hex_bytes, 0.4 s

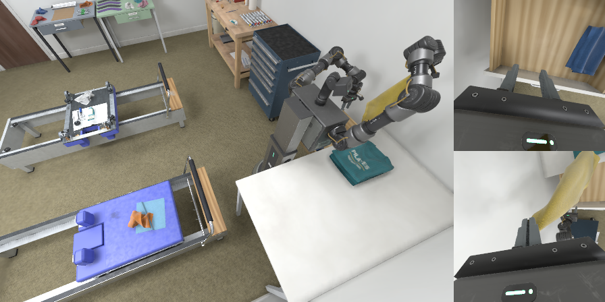R 1025 648 900, 55 77 31, -77 62 -17, 3. L 983 1170 1185, 6 99 -15, -93 1 -36, 43. Base. Camera 2081, -2 84 54, 100 2 0

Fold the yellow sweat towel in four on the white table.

74A8487F07C37E7814FFF7FC8017FF8008008009B8800800800
